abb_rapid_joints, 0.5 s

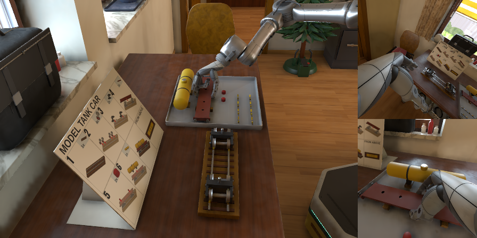R joints 53 70 -68 100 42 -38 98, 745 -334 32, 20 46 -87, 92 -39 0, 30, tips 13 18 134, 16 82 135, 7 47 74, -11 43 66. L joints -52 101 54 135 72 -30 109, 532 350 291, 31 -76 -57, -88 -45 12, 104, tips 9 10 133, 25 -112 135, 6 -113 135, -11 -113 131. Torso joints 577. Base. Camera 1066 740 707, -15 -80 -58, -97 22 -5
T_ROB_R: MoveAbsJ [52.6,69.7,-67.9,99.8,42.2,-37.9,97.9], vmax, fine, tool0;
T_ROB_R: g_MoveTo 30.5;
T_ROB_R: Set_thumb [13.2,17.6,134.0];
T_ROB_R: Set_index [16.0,81.7,135.3];
T_ROB_R: Set_middle [6.7,46.9,73.5];
T_ROB_R: Set_ring [-10.5,43.4,65.5];
T_ROB_L: MoveAbsJ [-51.9,101.2,54.5,135.1,72.1,-29.5,109.1], vmax, fine, tool0;
T_ROB_L: g_MoveTo 103.7;
T_ROB_L: Set_thumb [8.8,9.9,133.1];
T_ROB_L: Set_index [24.9,-112.5,134.8];
T_ROB_L: Set_middle [6.5,-112.6,135.3];
T_ROB_L: Set_ring [-11.3,-113.2,131.3];
Set_torso [576.7];
Set_base [0.0,0.0,0.0];

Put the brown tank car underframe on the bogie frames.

T_ROB_R: MoveAbsJ [58.5,70.8,-67.4,103.6,47.1,-43.8,97.6], vmax, fine, tool0;
T_ROB_R: g_MoveTo 16.0;
T_ROB_R: Set_thumb [14.7,41.6,129.4];
T_ROB_R: Set_index [18.6,58.0,130.3];
T_ROB_R: Set_middle [6.7,47.5,68.6];
T_ROB_R: Set_ring [-10.6,45.2,60.6];
T_ROB_L: MoveAbsJ [-51.9,101.2,54.6,135.1,72.3,-29.6,109.0], vmax, fine, tool0;
Set_base [0.0,0.2,0.0];
